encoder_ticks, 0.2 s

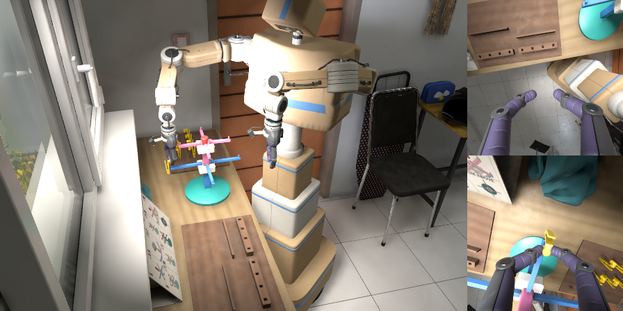R joints 89 36 -110 81 -70 1 -112, 433 -331 201, 1 -3 -100, -38 -93 2, 6, tips 0 -10 145, 0 13 145. L joints 115 12 -108 106 -71 19 -132, 356 119 350, 0 0 -100, -72 -70 0, 27, tips 0 22 146, 0 -22 147. Torso joints 599. Base. Camera 1355 735 1177, -65 -51 -57, -62 79 -1
3064,2461,793,2971,1256,2055,768,6,0,-10,145,0,13,145,3351,2182,820,3251,1240,2263,541,27,0,22,146,0,-22,147,599,0,0,2048

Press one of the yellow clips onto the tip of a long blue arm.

3057,2460,792,2970,1265,2047,769,0,0,19,126,0,-30,115,3351,2182,820,3251,1240,2263,541,28,0,22,146,0,-22,147,599,0,0,2048
